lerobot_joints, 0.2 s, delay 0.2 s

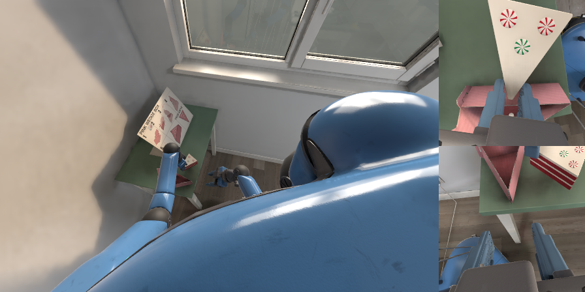R joints 5 -29 114 42 -65 -71, 337 -104 133, 41 57 -71, 81 -58 0, 50. L joints -26 19 69 0 -88 -43, 501 11 90, 0 0 -100, -93 -36 0, 21. Torso joints 830. Base. Camera 90 -32 939, 44 -24 -86, -48 -88 0
{"right_j1.pos": 5.3, "right_j2.pos": -29.4, "right_j3.pos": 113.8, "right_j4.pos": 42.1, "right_j5.pos": -65.0, "right_j6.pos": -71.4, "right_grip.pos": 54, "left_j1.pos": -26.0, "left_j2.pos": 18.9, "left_j3.pos": 69.0, "left_j4.pos": -0.1, "left_j5.pos": -87.8, "left_j6.pos": -43.1, "left_grip.pos": 22, "t1.pos": 829.9, "forward.pos": 0.0, "left.pos": 0.0, "turn_left.pos": 0.0}

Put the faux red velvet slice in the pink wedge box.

{"right_j1.pos": 5.3, "right_j2.pos": -29.4, "right_j3.pos": 113.8, "right_j4.pos": 42.1, "right_j5.pos": -65.0, "right_j6.pos": -71.4, "right_grip.pos": 54, "left_j1.pos": -26.7, "left_j2.pos": 17.7, "left_j3.pos": 75.5, "left_j4.pos": 3.1, "left_j5.pos": -93.7, "left_j6.pos": -24.6, "left_grip.pos": 12, "t1.pos": 829.9, "forward.pos": -0.1, "left.pos": -0.1, "turn_left.pos": 0.0}
